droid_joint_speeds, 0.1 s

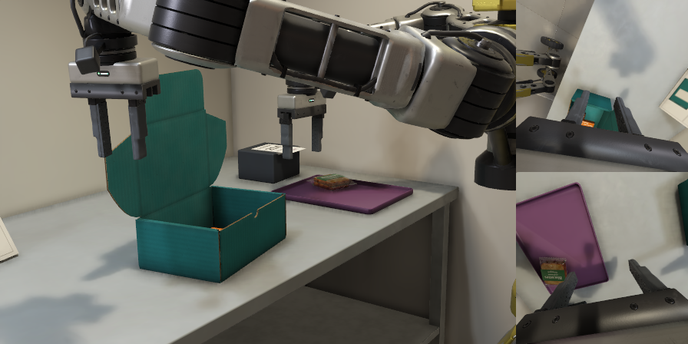R joints 105 48 -111 82 102 -81 41, 513 -294 120, 0 1 -100, 17 99 1, 91. L joints 116 52 -106 86 108 -93 -47, 486 289 231, 2 -7 -100, 99 17 1, 44. Torso joints 348. Base. Camera -148 971 406, 51 -83 -23, -86 -52 -3

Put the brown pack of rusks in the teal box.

[0.10, 0.35, -0.25, -0.41, 0.10, 0.03, -0.43, 0.17, 0.01, -0.01, 0.01, -0.01, 0.01, -0.02, 0.00, 0.60, -0.007, 0.000, 0.000, 0.00]
